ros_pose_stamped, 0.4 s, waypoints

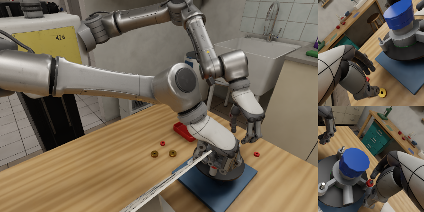R 800 52 105, 0 0 -100, 98 20 0, 14, tips 16 29 122, 18 72 124, 7 47 80, -11 43 71. L 798 255 73, 0 0 -100, -91 42 0, 37, tips 14 -24 135, 26 -77 135, 7 -78 135, -11 -44 72. Base. Camera 899 -278 477, -55 65 -53, 76 65 0
right_pose: {position: {x: 0.7996, y: 0.0517, z: 0.1049}, orientation: {x: 0.632, y: 0.775, z: 0.000, w: 0.002}}
right_gripper: {position: 0.0135}
right_thumb: {thumb_x: 0.0162, thumb_y: 0.0295, thumb_z: 0.1223}
right_index: {index_x: 0.0179, index_y: 0.0718, index_z: 0.1237}
right_middle: {middle_x: 0.0069, middle_y: 0.0466, middle_z: 0.0797}
right_ring: {ring_x: -0.0106, ring_y: 0.0433, ring_z: 0.0712}
left_pose: {position: {x: 0.7981, y: 0.2547, z: 0.0728}, orientation: {x: -0.539, y: 0.843, z: 0.001, w: 0.000}}
left_gripper: {position: 0.0374}
left_thumb: {thumb_x: 0.0141, thumb_y: -0.0239, thumb_z: 0.1346}
left_index: {index_x: 0.0256, index_y: -0.0774, index_z: 0.1353}
left_middle: {middle_x: 0.0070, middle_y: -0.0776, middle_z: 0.1351}
left_ring: {ring_x: -0.0107, ring_y: -0.0436, ring_z: 0.0715}
base: {forward: 0.0000, left: 0.0000, turn_left: 0.000}

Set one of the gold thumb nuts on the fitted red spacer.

right_pose: {position: {x: 0.7913, y: 0.0497, z: 0.1468}, orientation: {x: 0.632, y: 0.775, z: 0.000, w: 0.002}}
right_gripper: {position: 0.0148}
right_thumb: {thumb_x: 0.0162, thumb_y: 0.0285, thumb_z: 0.1223}
right_index: {index_x: 0.0179, index_y: 0.0738, index_z: 0.1238}
right_middle: {middle_x: 0.0069, middle_y: 0.0467, middle_z: 0.0799}
right_ring: {ring_x: -0.0106, ring_y: 0.0435, ring_z: 0.0711}
left_pose: {position: {x: 0.7981, y: 0.2548, z: 0.0727}, orientation: {x: -0.539, y: 0.843, z: 0.001, w: 0.001}}
left_gripper: {position: 0.0376}
left_thumb: {thumb_x: 0.0142, thumb_y: -0.0239, thumb_z: 0.1346}
left_index: {index_x: 0.0259, index_y: -0.0783, index_z: 0.1356}
left_middle: {middle_x: 0.0071, middle_y: -0.0777, middle_z: 0.1352}
left_ring: {ring_x: -0.0107, ring_y: -0.0436, ring_z: 0.0721}
